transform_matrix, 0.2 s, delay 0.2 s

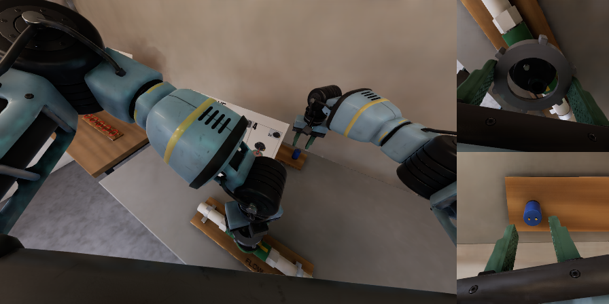R 657 -257 100, 0 -1 -100, 30 95 -1, 40. L 309 -34 129, 0 0 -100, 31 -95 0, 87. Base. Head 5 48. Camera 182 7 553, 67 6 -74, 9 -100 0
right matrix: -0.954 0.298 -0.004 0.657 0.298 0.954 -0.005 -0.257 0.002 -0.006 -1.000 0.100; gripper: 0.040
left matrix: 0.950 0.313 0.003 0.309 0.313 -0.950 0.000 -0.034 0.003 0.001 -1.000 0.129; gripper: 0.087
base: 0.000 0.000 0.000
head: 0.086 0.839

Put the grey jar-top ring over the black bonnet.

right matrix: -0.954 0.298 -0.003 0.657 0.298 0.954 -0.005 -0.258 0.002 -0.006 -1.000 0.100
left matrix: 0.950 0.311 0.004 0.299 0.311 -0.950 0.000 -0.040 0.004 0.001 -1.000 0.096; gripper: 0.077
head: 0.088 0.841
